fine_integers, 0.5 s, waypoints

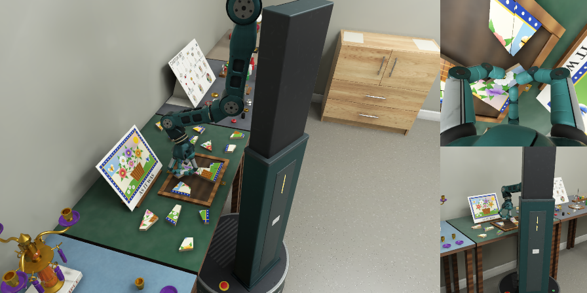R 217 189 39, 0 21 -98, 87 48 10, 26, tips 0 -25 137, 12 7 130, -22 13 137. Base. Camera -591 751 952, 56 -55 -62, -69 -72 2
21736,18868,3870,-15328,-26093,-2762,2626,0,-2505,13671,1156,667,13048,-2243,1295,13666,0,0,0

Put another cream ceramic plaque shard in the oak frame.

21731,18997,3446,-15322,-25881,-2916,1135,0,-1716,13200,1171,688,13030,-1042,594,12914,0,0,0
